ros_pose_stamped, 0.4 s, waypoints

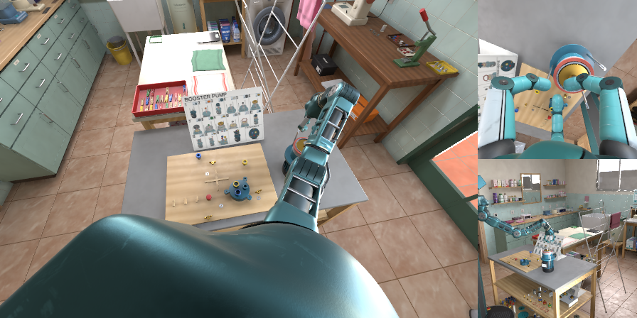R 684 95 296, 5 6 -100, -78 -63 -8, 24, tips 0 -20 136, 17 10 137, -17 10 136. Base. Head 34 57. Camera 88 39 866, 45 31 -84, 56 -83 0
pose: {position: {x: 0.6842, y: 0.0950, z: 0.2965}, orientation: {x: -0.902, y: 0.430, z: -0.012, w: 0.036}}
gripper: {position: 0.0236}
thumb: {thumb_x: 0.0000, thumb_y: -0.0203, thumb_z: 0.1363}
index: {index_x: 0.0173, index_y: 0.0100, index_z: 0.1366}
middle: {middle_x: -0.0174, middle_y: 0.0100, middle_z: 0.1365}
base: {forward: 0.0000, left: 0.0000, turn_left: 0.000}
head: {pan: 0.600, tilt: 0.999}

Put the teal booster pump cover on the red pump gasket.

pose: {position: {x: 0.6845, y: 0.0950, z: 0.3029}, orientation: {x: -0.902, y: 0.430, z: -0.011, w: 0.036}}
gripper: {position: 0.0246}
thumb: {thumb_x: 0.0000, thumb_y: -0.0214, thumb_z: 0.1373}
index: {index_x: 0.0185, index_y: 0.0103, index_z: 0.1377}
middle: {middle_x: -0.0184, middle_y: 0.0108, middle_z: 0.1376}
